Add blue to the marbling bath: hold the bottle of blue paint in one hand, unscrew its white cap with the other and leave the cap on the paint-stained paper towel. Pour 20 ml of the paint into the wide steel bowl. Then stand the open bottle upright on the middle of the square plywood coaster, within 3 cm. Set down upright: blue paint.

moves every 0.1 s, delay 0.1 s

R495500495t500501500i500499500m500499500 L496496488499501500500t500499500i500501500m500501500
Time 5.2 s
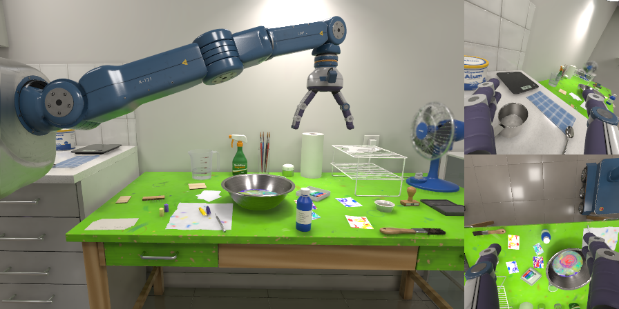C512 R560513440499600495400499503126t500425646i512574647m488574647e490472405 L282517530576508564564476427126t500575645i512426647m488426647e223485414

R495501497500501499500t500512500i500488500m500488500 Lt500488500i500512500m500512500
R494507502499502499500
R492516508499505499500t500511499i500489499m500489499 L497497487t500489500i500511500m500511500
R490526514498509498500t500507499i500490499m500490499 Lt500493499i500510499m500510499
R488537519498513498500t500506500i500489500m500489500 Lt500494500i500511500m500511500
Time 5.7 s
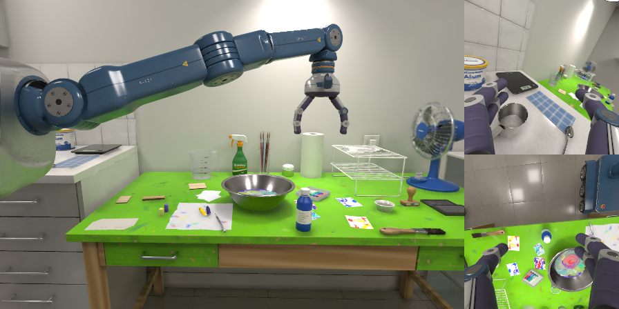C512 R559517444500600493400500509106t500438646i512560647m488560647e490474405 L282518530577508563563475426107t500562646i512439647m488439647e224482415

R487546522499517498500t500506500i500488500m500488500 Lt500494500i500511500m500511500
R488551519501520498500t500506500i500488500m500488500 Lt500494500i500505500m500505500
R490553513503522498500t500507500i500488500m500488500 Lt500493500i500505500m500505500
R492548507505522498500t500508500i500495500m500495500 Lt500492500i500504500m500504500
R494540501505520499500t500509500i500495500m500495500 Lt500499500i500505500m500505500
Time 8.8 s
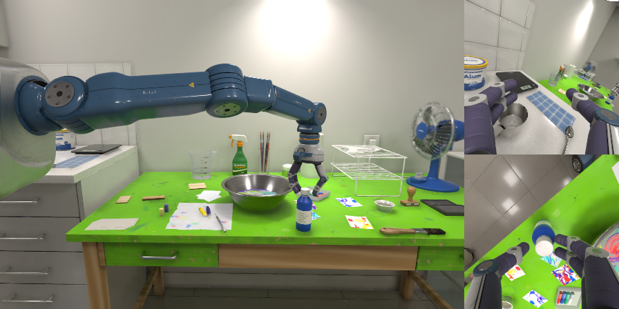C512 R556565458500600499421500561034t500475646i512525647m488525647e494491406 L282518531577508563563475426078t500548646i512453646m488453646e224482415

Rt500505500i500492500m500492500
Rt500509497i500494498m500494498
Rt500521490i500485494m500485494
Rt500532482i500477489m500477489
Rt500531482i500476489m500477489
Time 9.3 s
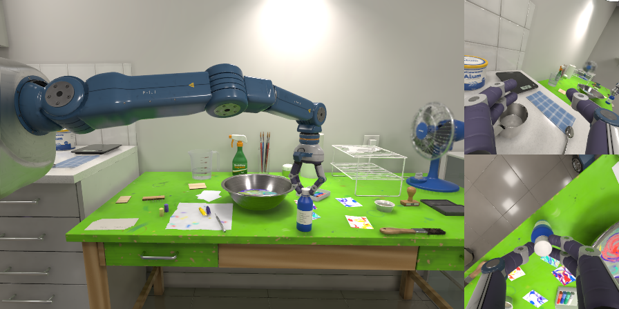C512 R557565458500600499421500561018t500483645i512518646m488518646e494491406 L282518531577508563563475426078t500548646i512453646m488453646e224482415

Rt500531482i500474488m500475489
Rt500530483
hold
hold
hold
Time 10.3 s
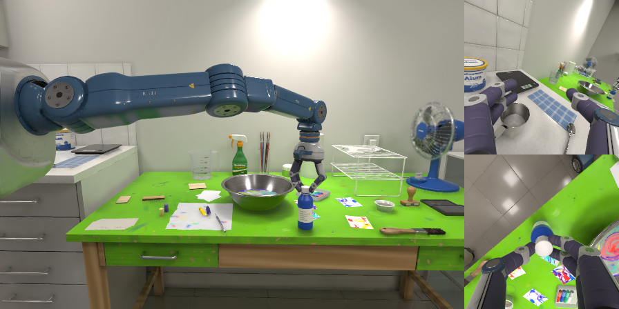C512 R557563458500600499421500561016t500484644i512518646m488517646e494491406 L282517531578512561562480424078t500548646i512453646m488453646e224480416

R488468499500508499500 L498492496504508521500
R483463504500513499500i500470486m500482491 L498491498504510524500
R477461512500519499500i500469485m500485493 L499491501504511526500
R473462518500523500500i500466483m500492496 L499492503505511526500
R469465523500525501500t500525485i500463481m500498500 L499492505505511526500
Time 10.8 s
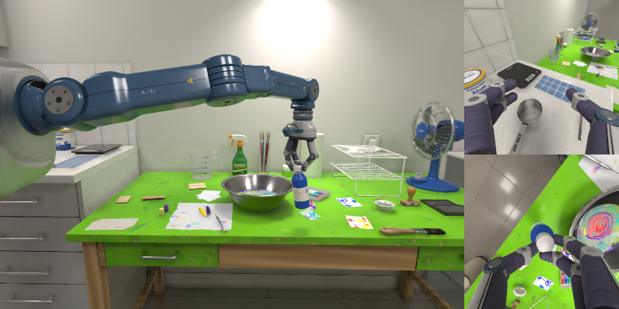C512 R551546465501600499438501578007t500488643i512523648m488502640e493485405 L282514534577540550550511414078t500548646i512453646m488453646e233461424

R465468528501526501500t500525486i500462481m500501502 L499491506505512526500
R462473531501526501500 L500491507505512526500
R460477532501526501500 L501492508505512526500
R458481533501527501500 L501491509505512525500
R457484532500527501500i500461480 L501491510505512525500
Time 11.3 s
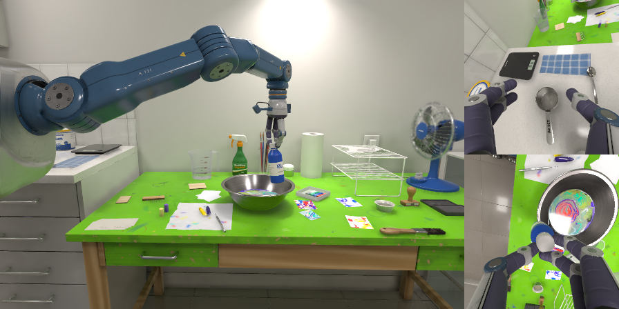C512 R534532485500600500481500598007t500489643i512524648m488502641e487469414 L283511539560570539516537409078t500548646i512453646m488453646e251445434

R455487533500527502500 L501491511505512526500
R454490532501526502500 L501491511505512525500
R454492531501526502500i500461479m500502501 L501491511504512525500
R453492529500527502500 L502491511504512525500
R452493529500528502500 L502491512505513525500
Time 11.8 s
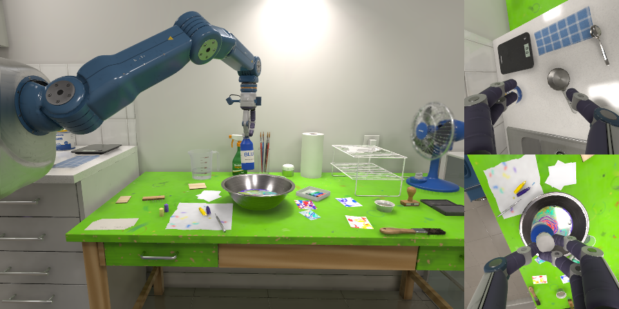C512 R510526506498600499530501595007t500489643i512524648m488502641e476457427 L283507547530589534474542413078t500548646i512453646m488453646e270437442

R452495527501527502500 L502491513505513525500
R451495525501527502500t500524486m500503501 L502490513504513526500
R452495523500526502500 L502490513504512525500
R452496523500527502500 L503490514504513525500
R451496522500527502500i500460478m500504503 L503490514504513526500
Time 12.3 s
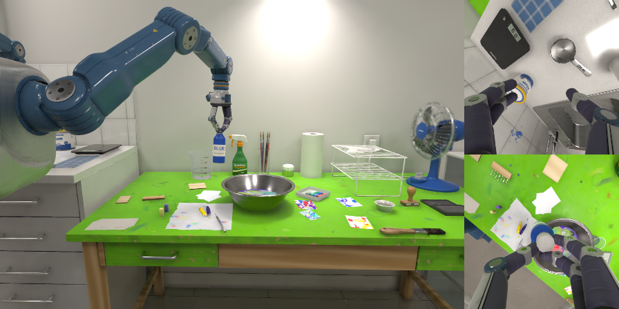C512 R484524522496600500571503570008t500489643i512524648m488503641e462450440 L284503555496592538436527428078t500548646i512453646m488453646e288434447

R452496520500527502500 L503490515504513526500
R453496518500526502500 L503490515503513525500
R452496517500527502500 L503489516503514525500
R453496516500527503500 L503489516503514525500
R454495514500526503500 L503489516503513525500
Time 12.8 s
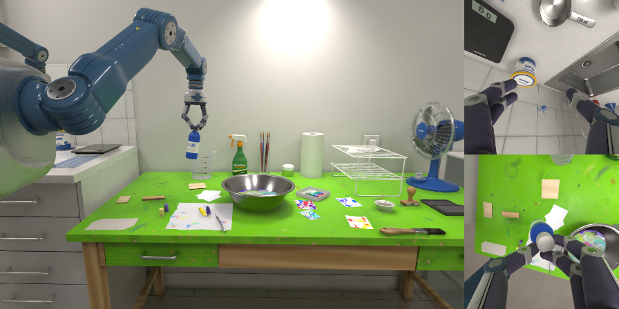C512 R458523534494600501596506527008t500489643i512524648m488504643e445446450 L286497566465580548415493448078t500548646i512453646m488453646e302437452

R455495513500526503500 L504489516503513525500
R455496512499527503500 L504488517503514526500
R456496511499526502500t500523487i500459477m500502501 L504488517502514525500
R456496510499526502500 L504488518502514525500
R455495508499526503500 L504488518502514526500
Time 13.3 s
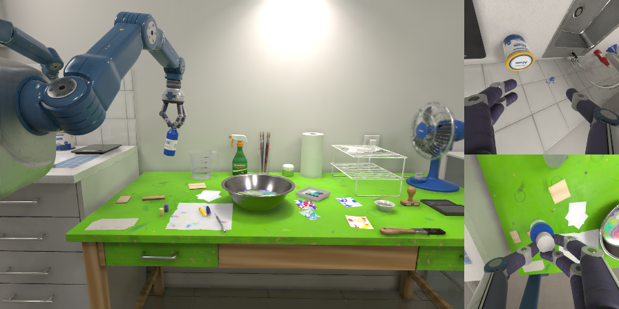C512 R433521542491600503597509479008t500489643i512524647m488505643e430446456 L287491577446556563417454470078t500548646i512453646m488453646e311441455

R456495507499526503500 L504488517502514526500
R458496506499526503500 L504487517502514525500
R458497505499527503500 L504486518502514525500
R458497504499526503500 L504487518501514526500
R458497503498526503500i500459476m500504502 L504487517501514526500
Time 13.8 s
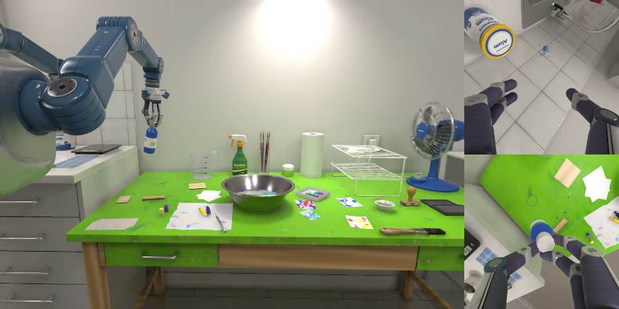C512 R410520548489599505575512435008t500489643i512523647m488504643e416448459 L290484590445528578442420488078t500548646i512453646m488453646e314446460

R460498501498525503500 L504487516501514526500
R466499499498521503500 L504486515501514525500
R472499497498518502500 L505486514501513525500
R482500496498513502500 L504488511501511522500
R489502494499508501500 L503491508500510518500
